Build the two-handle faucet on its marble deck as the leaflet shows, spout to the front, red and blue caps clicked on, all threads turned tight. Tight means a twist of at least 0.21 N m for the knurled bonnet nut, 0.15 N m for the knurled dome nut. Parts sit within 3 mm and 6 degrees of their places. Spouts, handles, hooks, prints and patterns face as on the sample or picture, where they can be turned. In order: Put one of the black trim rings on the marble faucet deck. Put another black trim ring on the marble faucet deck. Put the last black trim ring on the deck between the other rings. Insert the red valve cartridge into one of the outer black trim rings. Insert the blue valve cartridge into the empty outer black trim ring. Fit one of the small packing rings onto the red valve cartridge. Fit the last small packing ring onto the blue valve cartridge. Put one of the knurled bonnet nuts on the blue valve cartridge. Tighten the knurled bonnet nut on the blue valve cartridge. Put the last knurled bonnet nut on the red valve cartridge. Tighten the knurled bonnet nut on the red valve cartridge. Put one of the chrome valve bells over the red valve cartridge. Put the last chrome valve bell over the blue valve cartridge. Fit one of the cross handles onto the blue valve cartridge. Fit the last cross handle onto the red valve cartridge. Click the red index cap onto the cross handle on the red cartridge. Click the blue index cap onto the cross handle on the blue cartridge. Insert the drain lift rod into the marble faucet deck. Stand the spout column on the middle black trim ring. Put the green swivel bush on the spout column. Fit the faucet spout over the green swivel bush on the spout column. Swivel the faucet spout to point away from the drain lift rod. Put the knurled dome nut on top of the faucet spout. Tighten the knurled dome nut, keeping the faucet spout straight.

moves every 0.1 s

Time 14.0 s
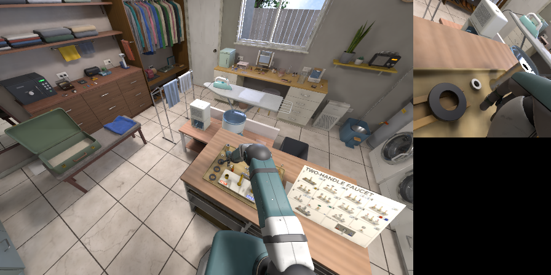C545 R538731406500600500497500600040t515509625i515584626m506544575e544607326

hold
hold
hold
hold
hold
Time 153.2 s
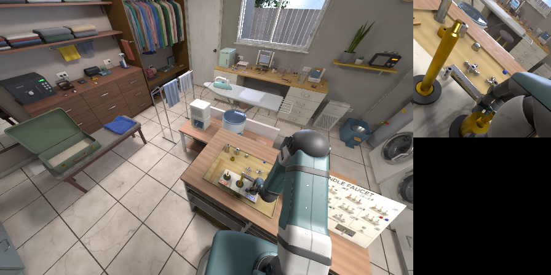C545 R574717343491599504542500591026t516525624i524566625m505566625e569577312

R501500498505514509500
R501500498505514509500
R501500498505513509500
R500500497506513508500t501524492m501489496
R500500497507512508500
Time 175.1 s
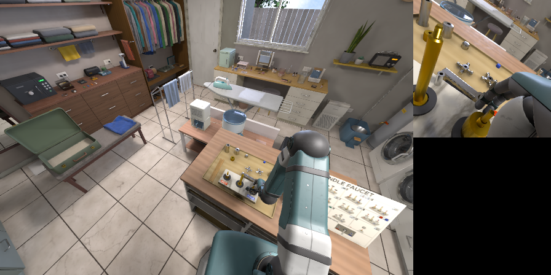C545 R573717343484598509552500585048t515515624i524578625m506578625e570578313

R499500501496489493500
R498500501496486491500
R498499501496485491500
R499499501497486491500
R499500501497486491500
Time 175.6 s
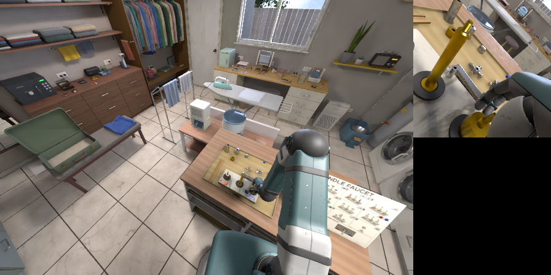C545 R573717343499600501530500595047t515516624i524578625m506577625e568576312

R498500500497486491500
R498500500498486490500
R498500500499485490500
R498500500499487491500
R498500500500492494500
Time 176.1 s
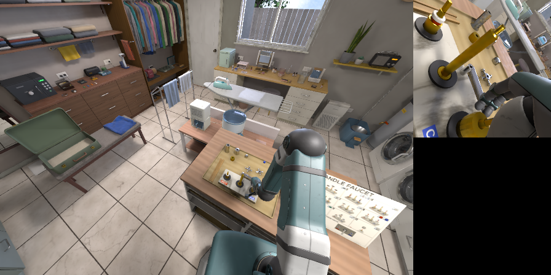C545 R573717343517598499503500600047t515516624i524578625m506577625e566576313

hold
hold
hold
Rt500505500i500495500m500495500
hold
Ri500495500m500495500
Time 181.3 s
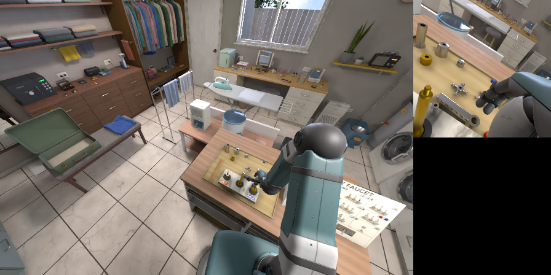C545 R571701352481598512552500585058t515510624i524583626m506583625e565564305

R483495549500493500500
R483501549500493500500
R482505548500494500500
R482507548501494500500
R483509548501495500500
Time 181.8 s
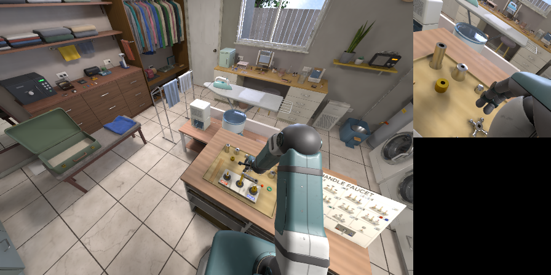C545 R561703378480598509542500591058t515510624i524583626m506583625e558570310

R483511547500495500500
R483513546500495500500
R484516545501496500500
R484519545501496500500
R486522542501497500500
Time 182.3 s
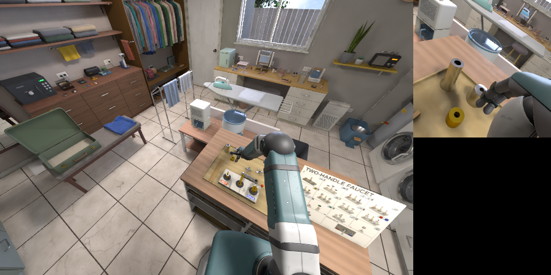C545 R552711403480598506534501594058t515510624i524583626m506583625e553586320

R488526536501497500500
R492526525
R497522512
R499514503
R500506500
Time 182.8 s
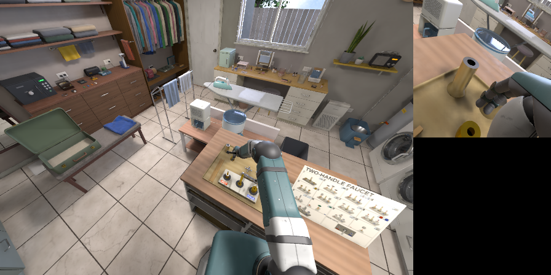C545 R549722412480598507532500595058t515510624i524583626m506583625e551602325

hold
hold
hold
R501504499t500507500i500495500m500495500
R501508499
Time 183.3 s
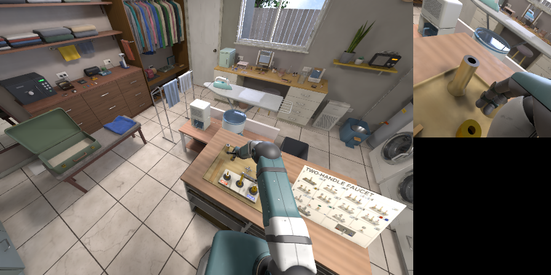C545 R549723412480598507532500595053t515513624i524581626m506581625e551603325

R500511499i500495500m500495500
R500512499t500504500i500495500m500495500
R500511499t500504500i500495500m500495500
R500509500i500494500m500495500
R500505500t500503500i500494500m500495500
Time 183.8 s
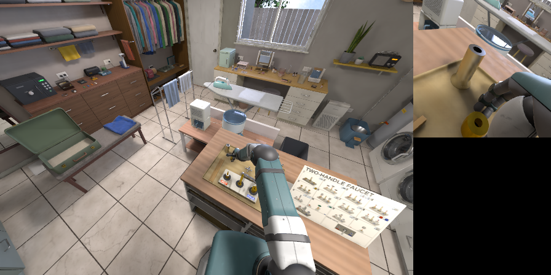C545 R549729412480598507532500595039t515520624i524573626m506573625e551608326

Rt500503500i500494500m500495500
Rt500503500i500494500m500495500
Rt500504500i500494500m500495500
Rt500504500i500494500m500495500
Rt500499500i500499500m500495500
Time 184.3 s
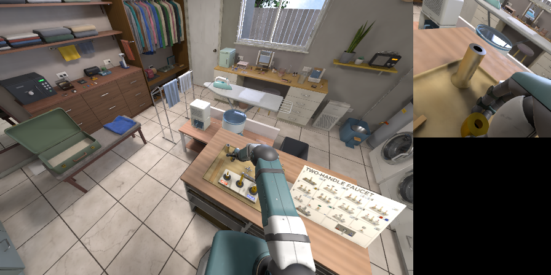C545 R549729412480598507532500595030t515522624i524566626m506567626e551609326

Rt500505499i499497499m500498499
R500499500t501512498i499494498m500496498
R500494499t502518496i499492497m500495497
R499487497m500494497
R495479487500499500500t502517496i499491498m499492497
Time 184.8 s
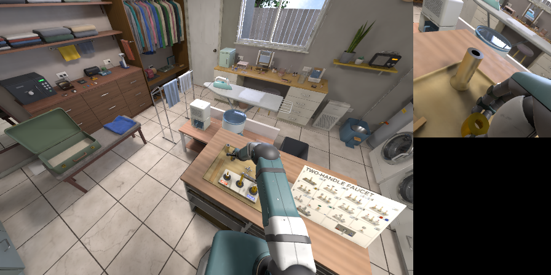C546 R549725411480598507532500595027t515524624i524565625m507567625e551606325

R491472477
R488468469500498500500
R486468464500497500500
R485470461499497500500
R484471460499497500500
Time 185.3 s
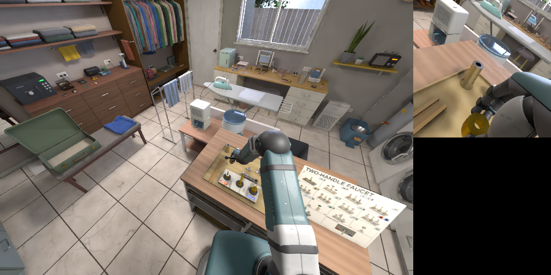C545 R542709392480598506528500596027t515523624i525565626m506566625e548583319

R483473459499497500500
R483475458499497500500
R483479458500497500500
R483485461500496500500
R488497473
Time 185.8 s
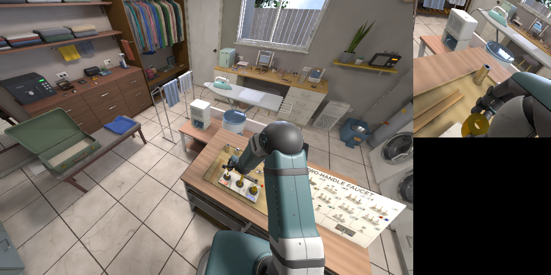C545 R534698371479598506522499598027t515523624i525565626m506566625e544566308

R493507487
R497507496
R499502499499500500500
hold
hold
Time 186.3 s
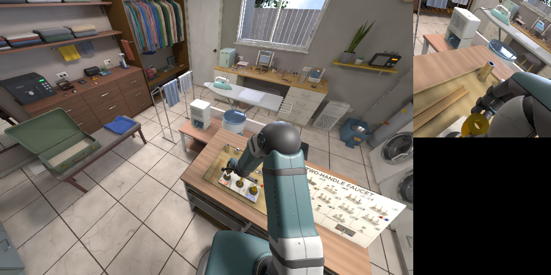C545 R533700369479598505521500598027t515523624i525565626m506566625e543566309

R500507501
R500514501
R500522500
R500526500
R500524500
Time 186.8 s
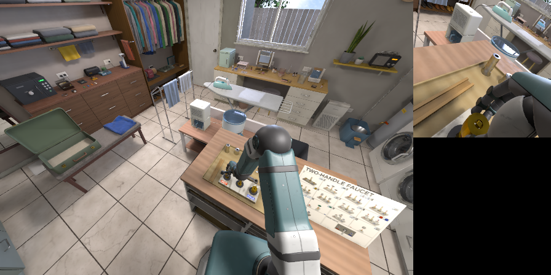C545 R533710369479598504521500598027t515523624i525565626m506566625e543574314

R500518500
R501513500
R501509500
Rt501516496i498491497m500494499
hold
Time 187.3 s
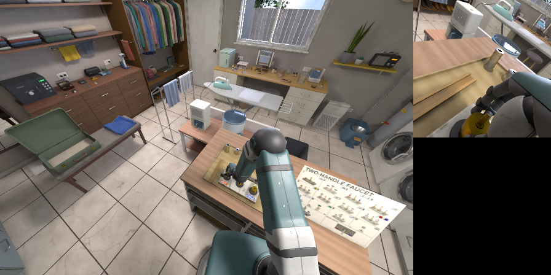C545 R533715369479598505521500598027t515523624i524564626m506566625e542579317

hold
R500500500
Rt501512497i499493498m500495498
Rt500504499i500498499m500498499
R500498500t500499500i500501500m500501500
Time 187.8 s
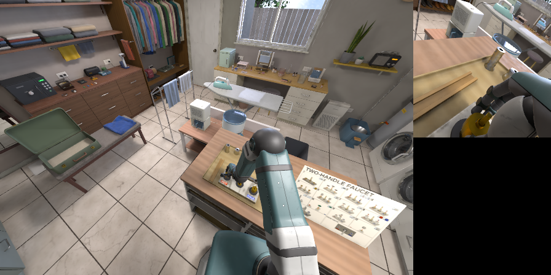C546 R533716369479598504521500598028t515523624i524565625m506567626e542580317

Rt500497500i500503500m500503500
R500498500500499499500t500495500i500505500m500505500
R499499500499494496500t500490500i500514500m500512500
R499499500499490492500t500493500i500511500m500510500
R499499501499487491500t500497500
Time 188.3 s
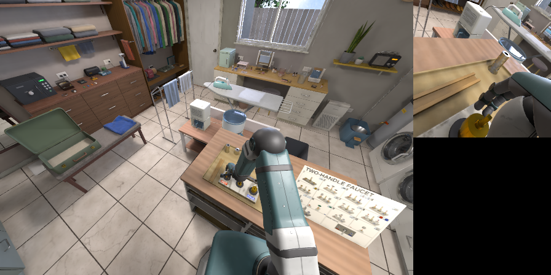C545 R533715369487599502511500599049t515514624i524578626m506578626e542579317

R500500501499487491500m500501500
R508502503500489491500i499500500
R516503506500492492500
R513502512500496495500
R503500514500498498500
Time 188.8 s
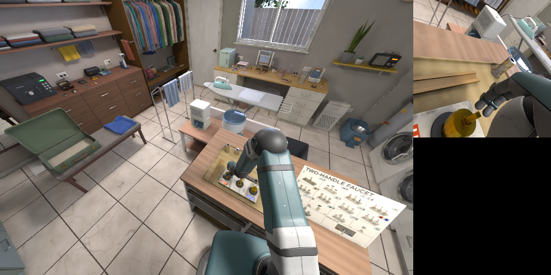C545 R537716373500600500496500600049t515515624i523578626m506578626e543580317

R490500503500497500500
R480500491500496500500
R474499496500495500500
R475500505500495500500t504503501
R486500499t504505501
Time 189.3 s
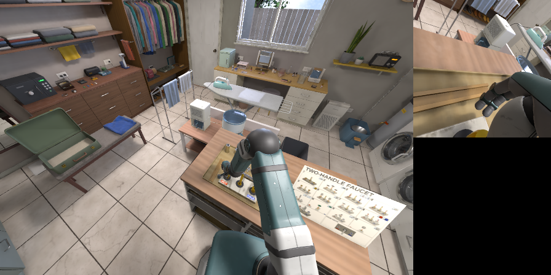C545 R527716373500600500487500599051t515513625i523578626m506578626e539580317

R501500489t503505500
R522500491500505500500t501502500
R536500501500508501500t499500500
R526500511500506500500t499499500
R507500514
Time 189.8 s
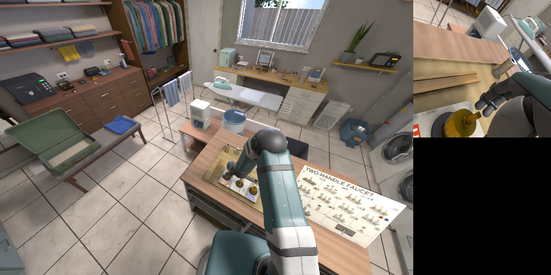C546 R537716373500600500496500600048t516516625i523578626m506578626e543580317

R490500503500498500500
R480500492500496500500
R475500497501494500500
R475500505501495500500t504503500
R486500499500497500500
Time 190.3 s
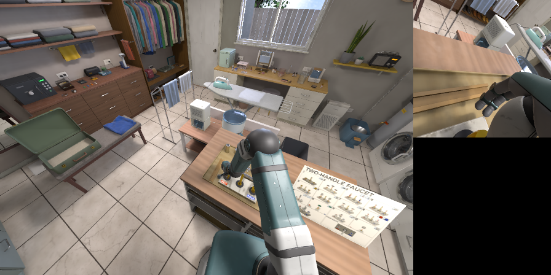C545 R527716373500600500488500599050t515513625i523578626m506578626e539580317

R501500489500500500500t502505500
R522500491500505500500t500502500
R536500501500508500500t499500500
R526500511500506500500
R507500514
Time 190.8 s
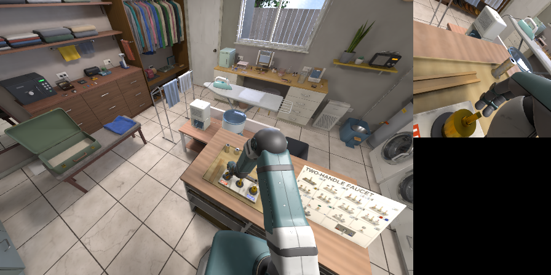C546 R537716373500600500496500600048t515516625i523578626m506578626e543580317

R490500503500498500500
R480500491500495500500
R475500496500494500500t504501500
R475500505500495500500t505503500
R486500499
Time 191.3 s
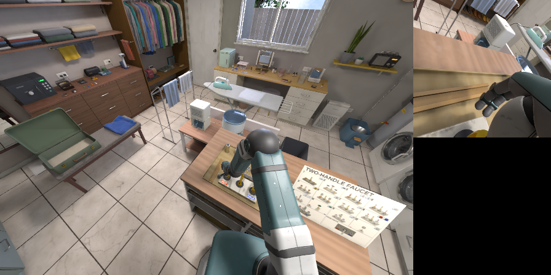C545 R527716373500600500488500599050t515513625i523578626m506578626e539580317

R501500489500500500500t502505500
R523499492500504500500t500501500
R536500501500508500500t499500500
R525501511500506500500
R507500514
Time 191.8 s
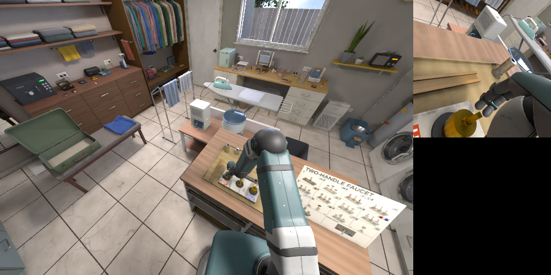C546 R537717373500600500496500600048t515515624i523578626m506578626e543580317

R491500503500498500500
R480500492500495500500
R475499496500494500500
R475500505500495500500t504503500
R486500499t504505500
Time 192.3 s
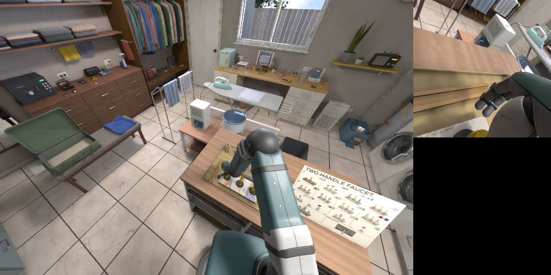C545 R527717373500600500488500599050t515513625i523578626m506578626e539580317

R501500489
R522500491501505500500t500502500
R536500501500508500500t499500500
R526500511500506500500t499499500
R507500514
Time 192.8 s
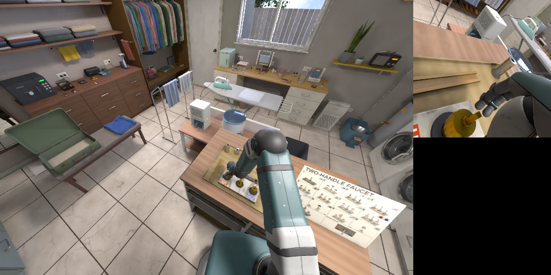C546 R537717373500600500496500600048t515516624i523578626m506578626e543580317

R490500503500498500500
R480500492500495500500
R475500496500494500500
R475500505500495500500t504503500
R486500499t504505500
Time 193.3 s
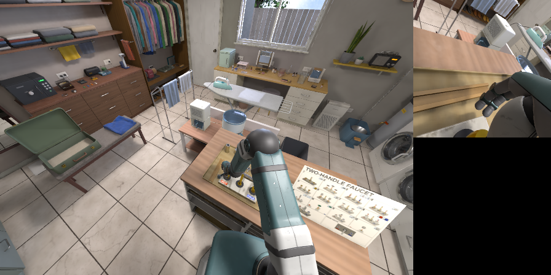C545 R527717373500600500488500599051t515513624i523578626m506578626e539580317

R501500489t503506500
R522500491500505500500t501502500
R535500501500508500500t499500500
R526500511500506500500
R507500514t499499500
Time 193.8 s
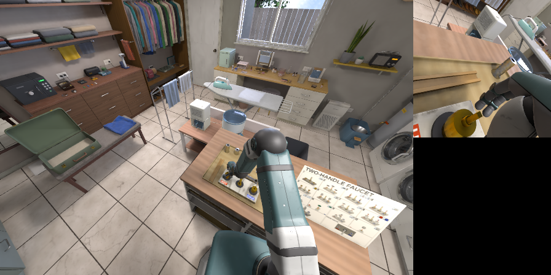C546 R537717373500600500496500600047t515516624i523578626m506578626e543580317

R490500503500498500500
R480500492500495500500
R475500497500494500500
R475500505500495500500t504503500
R486500499t505505500
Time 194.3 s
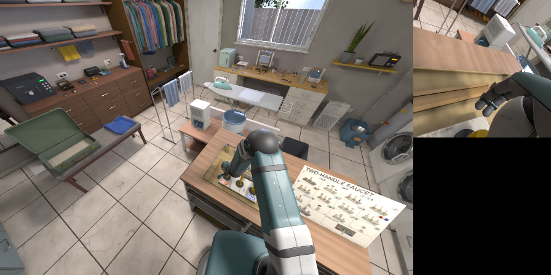C545 R527717373500600500488500599050t515513624i523578626m506578626e538581317

R501499489t503506500
R522499491501504500500t500502500
R536500501500508500500t499500500
R526501511500506500500
R507501514t499499500
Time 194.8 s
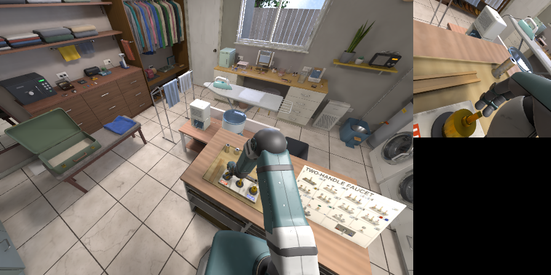C546 R537717373500600500496500600048t516516624i523578626m506578626e543580317

R490500503500498500500
R480499492500495500500
R475499497500494500500t503502500
R475500505500495500500t505503500
R486500499t505505500
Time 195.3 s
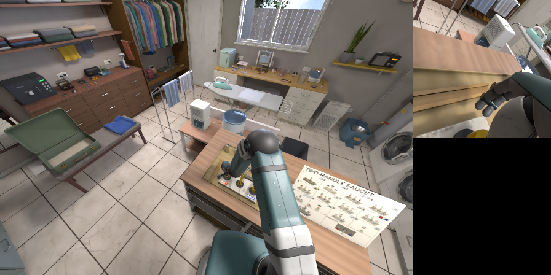C545 R527717373500600500488500599051t515513624i523578626m506578626e539581317

R501500489500500500500t503506500
R522500492500505500500t500502500
R536500500500508500500t499500500
R526500503500506500500
hold
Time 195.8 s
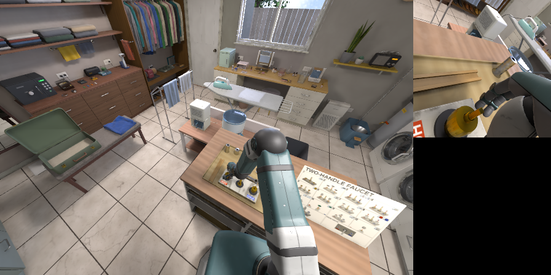C546 R537717371500600500496500600048t516516624i523578626m506578626e543580317

R501500500
R501500500
hold
hold
hold
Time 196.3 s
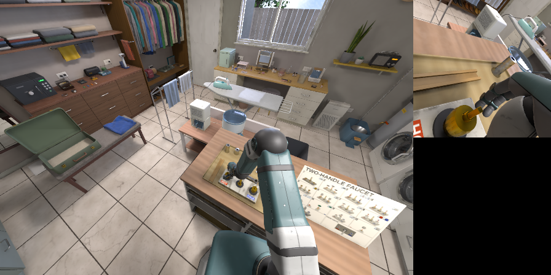C545 R538717371500600500496500600048t516516624i523578626m506578626e544580317

hold
R501500500
hold
hold
hold
R499500508
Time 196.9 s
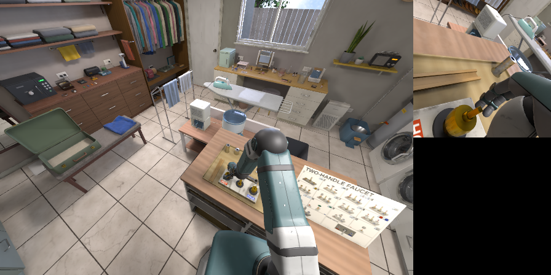C545 R538717371500600500496500600048t516516624i523578626m506578626e544580317

R497500513
R489500503500498500500
R480499492500495500500
R474499496500494500500
R474500505500495500500t505503500
